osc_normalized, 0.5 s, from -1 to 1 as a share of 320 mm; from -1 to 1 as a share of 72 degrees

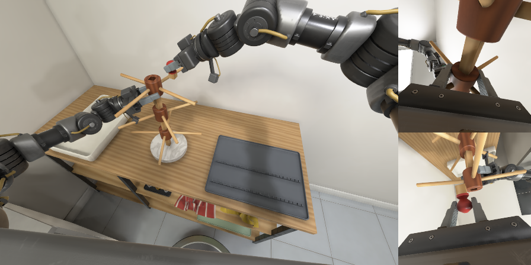R 611 140 474, 30 78 -55, -94 33 -5, 32. L 608 215 374, 31 -91 27, 95 32 0, 57. Base. Camera 126 6 726, 64 6 -77, 9 -100 0

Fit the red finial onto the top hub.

[-0.014, 0.188, 0.000, -0.008, 0.041, 0.094, 0.98, 0.000, 0.000, 0.000, 0.000, 0.000, 0.000, 0.14, 0.000, 0.000, 0.000]
